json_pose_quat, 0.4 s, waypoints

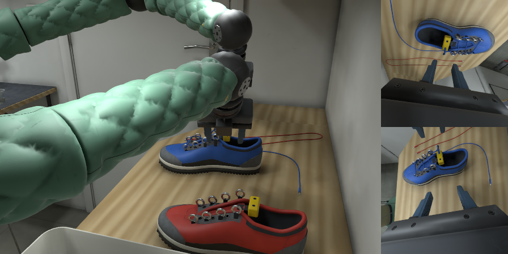R 830 88 153, -1 57 -82, 100 2 0, 60. L 828 234 180, -4 28 -96, -100 -2 4, 36. Base. Camera 863 -610 467, -15 91 -38, 99 15 -1
{"right": {"position": [0.830, 0.088, 0.153], "rotation": [0.216, -0.666, -0.682, -0.210], "gripper": 0.060}, "left": {"position": [0.828, 0.234, 0.180], "rotation": [0.086, -0.706, 0.694, 0.113], "gripper": 0.036}, "base": [0.000, 0.000, 0.000]}

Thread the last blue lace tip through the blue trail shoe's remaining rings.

{"right": {"position": [0.890, 0.095, 0.152], "rotation": [0.163, -0.697, -0.679, -0.166], "gripper": 0.028}, "left": {"position": [0.810, 0.289, 0.178], "rotation": [0.028, -0.707, 0.705, 0.048]}, "base": [0.000, 0.000, 0.001]}
